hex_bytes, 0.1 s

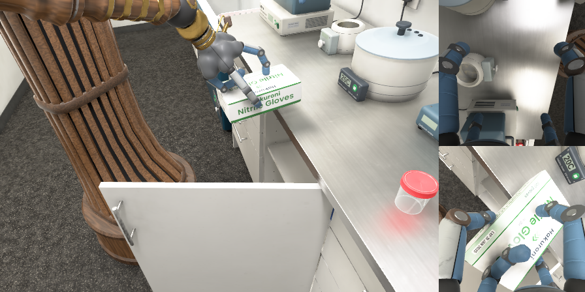R 38 430 745, 51 85 17, 32 0 -95, 115, tips 0 -55 181, 72 0 179, -2 79 182, 17 3 124. L 293 271 1069, 0 100 0, -55 0 -84, 195, tips 0 110 179, 110 0 179, 0 -110 179, -110 0 179. Camera 1422, -5 65 76, 100 8 0

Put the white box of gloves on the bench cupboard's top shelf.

7097AD7807E98028247D1800800800800800800800800800800800800800801800800800800000800800800800800800800800800800800800
